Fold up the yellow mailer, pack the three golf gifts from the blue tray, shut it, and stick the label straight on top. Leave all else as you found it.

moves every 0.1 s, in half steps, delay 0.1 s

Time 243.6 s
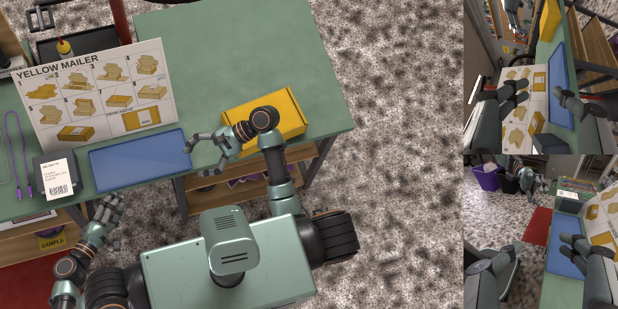C571 R477901383422553467452485587059t500461645i512537647m488538647e542894329 L423913355547519586507597475037t500527645i512473646m488473646e400870232

B482567500
B483562500
B484559500
B485554500
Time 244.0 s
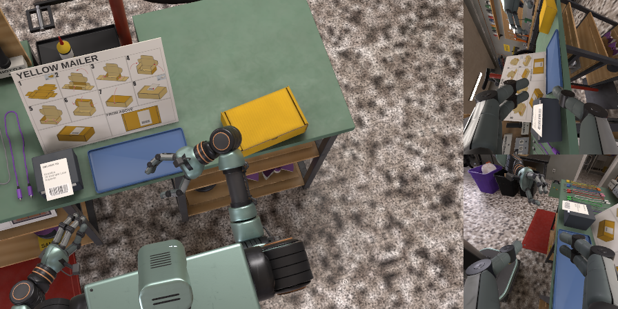C571 R452901368422553466452485587059t500461645i512537647m488538647e519894315 L399913341547519586507597475037t500527645i512473646m488473646e376870218

B486548500
B488542500
B491534500
B493526500
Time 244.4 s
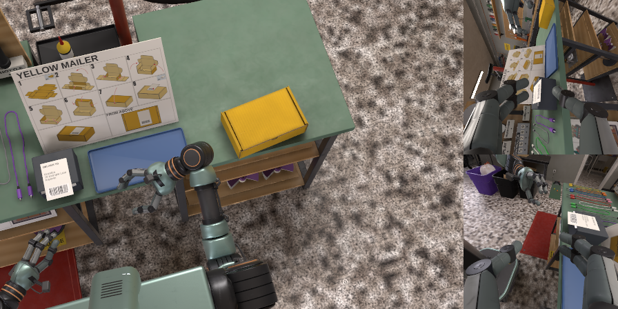C571 R436901358422553467452485587059t500461645i512537647m488538647e502894305 L383913331547519586507597475037t500527645i512473646m488473646e360870208

B495518500
B497510500
hold
hold
